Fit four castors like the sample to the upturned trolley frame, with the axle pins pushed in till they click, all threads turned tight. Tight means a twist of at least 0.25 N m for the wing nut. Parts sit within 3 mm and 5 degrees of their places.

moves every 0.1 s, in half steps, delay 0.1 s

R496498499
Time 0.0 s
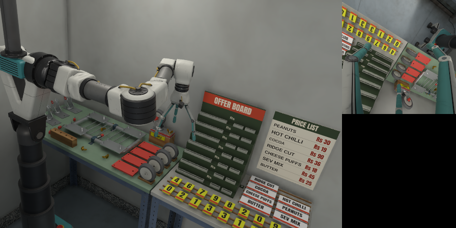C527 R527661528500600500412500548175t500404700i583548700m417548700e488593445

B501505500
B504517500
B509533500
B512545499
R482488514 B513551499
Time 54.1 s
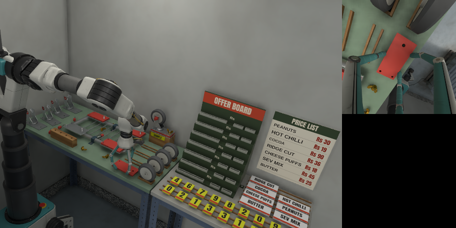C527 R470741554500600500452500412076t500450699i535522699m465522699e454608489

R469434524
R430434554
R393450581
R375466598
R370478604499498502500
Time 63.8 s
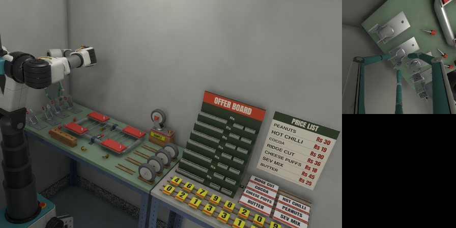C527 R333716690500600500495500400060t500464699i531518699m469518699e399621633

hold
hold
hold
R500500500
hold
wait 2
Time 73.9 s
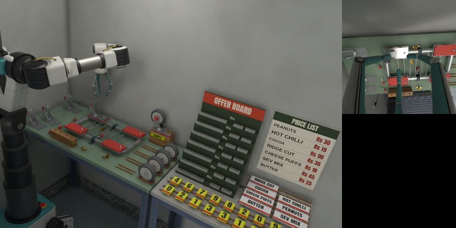C527 R413695677506600502556499417050t500468699i527516699m473516699e449605597

R565564485506374482500t500499501i502501501m498501501e534528453
R565566485506376479500e533528452
R567564486504376475500e531524451
R566566483504376472500e529526449
R567564486502376468500
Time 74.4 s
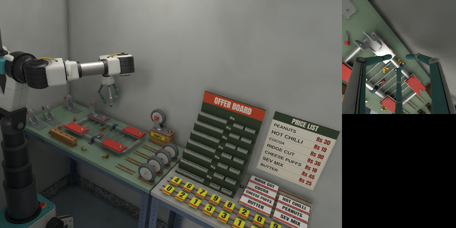C527 R428709675511598515599490493049t500469700i526515700m473515700e456611587

R565566485500378467500
R562566485499384466500
R557568486499396466500
R541568489498422473500
R525562494499450482500
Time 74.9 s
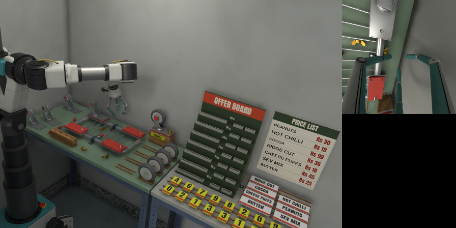C527 R442723673515595527565470570049t500469700i527515700m473515700e461616578

R510544497
hold
hold
hold
hold
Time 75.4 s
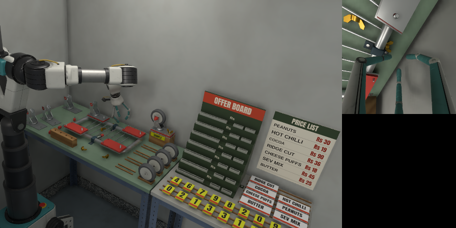C527 R446732672517594530545466582049t500469700i527515700m473515700e461620577

R496512502e498504503
R499526504e494514511
R501534508e492516517
R506530515e492518517
R506522518e493522512
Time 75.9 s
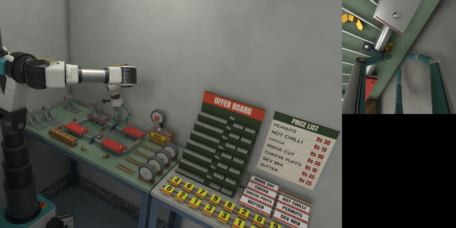C527 R446735673517594530545466582049t500469700i527515700m473515700e460622579

R504516518e493518512
R495510516
R486504515
R485500509
R490494503
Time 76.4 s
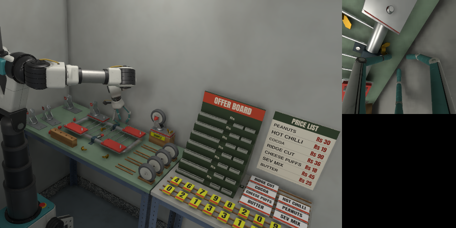C527 R447739677517594530546466582049t500469700i527515700m473515700e459624583

R497482498
R500466497
R502456497
R501456498500498500500
R500468497
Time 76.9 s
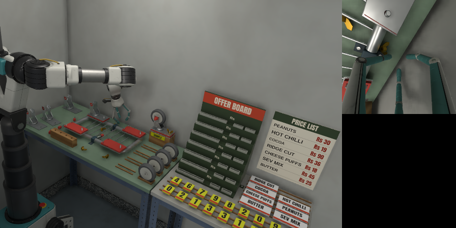C527 R446736677517594530546466582049t500469700i527515700m473515700e459622582

hold
hold
hold
hold
R480498497
R464498494
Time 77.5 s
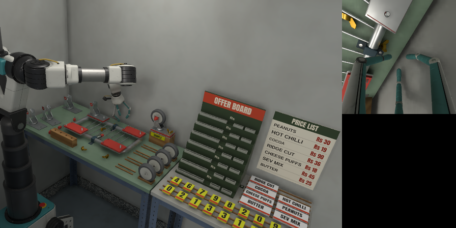C527 R447732677516594530545466583049t500469700i527515700m473515700e460621581

R451498492
R452496493
R464498494
hold
R491498498
